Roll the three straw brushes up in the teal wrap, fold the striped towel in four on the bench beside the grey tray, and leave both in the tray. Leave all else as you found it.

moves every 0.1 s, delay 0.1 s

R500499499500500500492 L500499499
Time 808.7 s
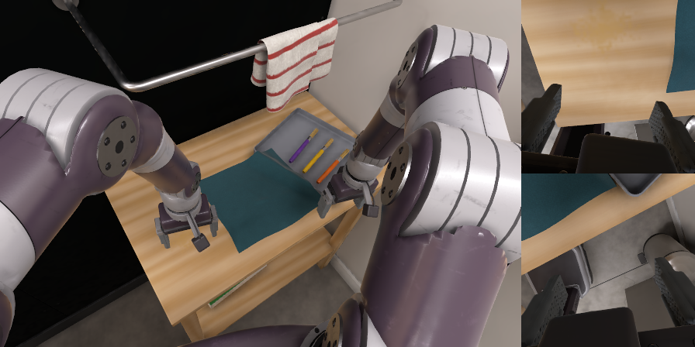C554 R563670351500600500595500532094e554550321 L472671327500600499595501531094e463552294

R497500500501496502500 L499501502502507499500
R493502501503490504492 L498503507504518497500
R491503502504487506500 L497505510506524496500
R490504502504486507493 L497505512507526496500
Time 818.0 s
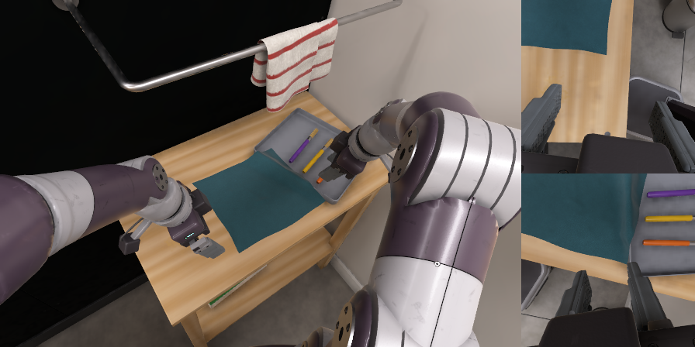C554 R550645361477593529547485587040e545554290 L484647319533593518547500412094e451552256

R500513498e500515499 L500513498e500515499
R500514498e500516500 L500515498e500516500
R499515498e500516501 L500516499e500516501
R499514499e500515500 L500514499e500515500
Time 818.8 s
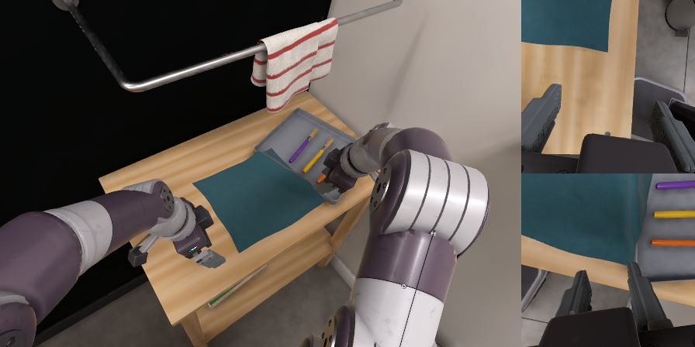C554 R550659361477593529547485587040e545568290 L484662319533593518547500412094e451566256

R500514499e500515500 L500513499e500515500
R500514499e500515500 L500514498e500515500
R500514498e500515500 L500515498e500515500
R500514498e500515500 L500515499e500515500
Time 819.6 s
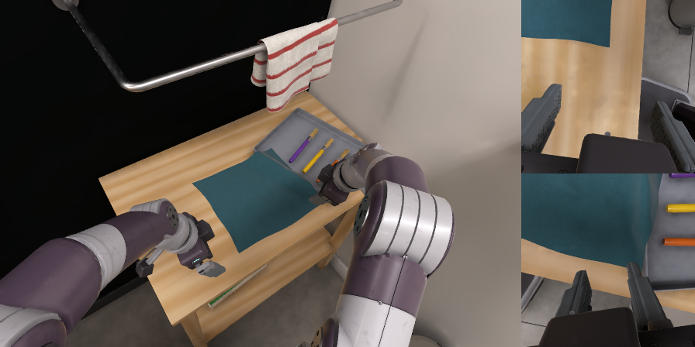C554 R549671361477593529547485587040e545581290 L484674319533593518547500412094e451579256

R500513498e500515500 L500513499e500515500
R500511498e500514499 L500511499e500514499
R500507499e500512498 L500507498e500512497
Re501507498 L500503498e501507498
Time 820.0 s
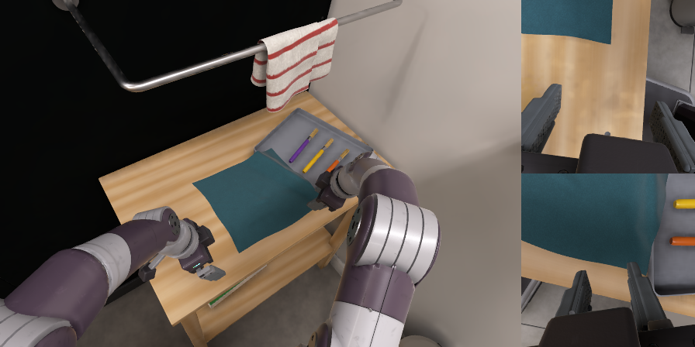C554 R550677361477593529547485587040e545587289 L484679319533593518547500412094e451585255

hold
hold
hold
hold
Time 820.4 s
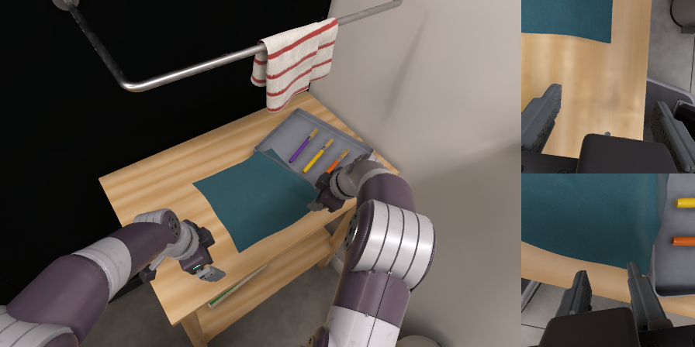C554 R550677361477593529547485587040e545587289 L484680319533593518547500412094e451585255

hold
B500495504
B500484513
L501500500 B501470523
B502458532
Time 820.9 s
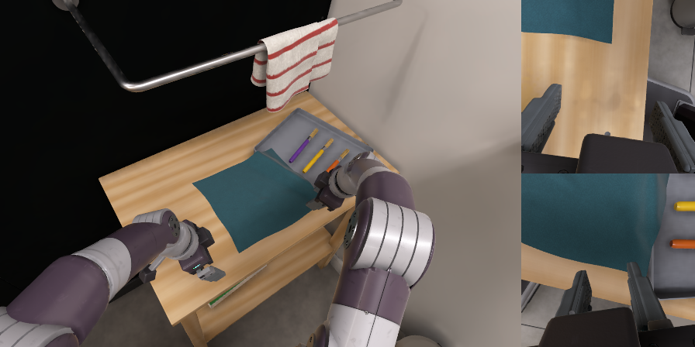C554 R549677364477593528545484588040e548587293 L485680320533593519550500413094e456585256

B503448540
B504442545
B504439547
B504439546
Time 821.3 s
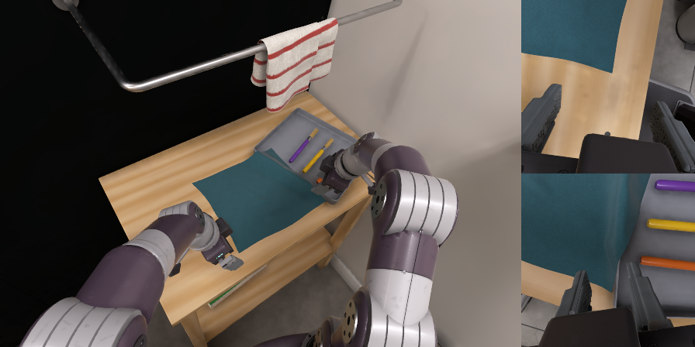C554 R554677379473593525534485593040e561587309 L496680328530593522560500420094e475585260

B503441545
B503449540
B502458533
B502470523
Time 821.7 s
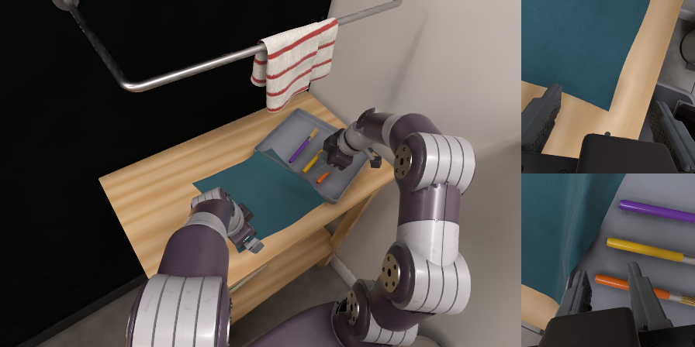C554 R557678395470593521521485597040e572587325 L505680337526593526570500428094e492585266

B501484513
hold
hold
hold
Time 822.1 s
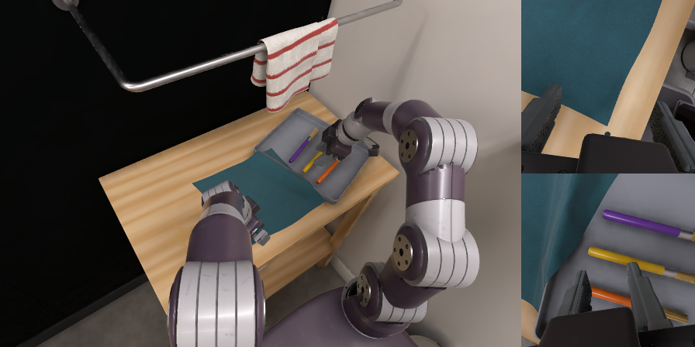C554 R556677399469593520518485597040e573587328 L506680339526593527572500431094e494585268

hold
hold
hold
hold
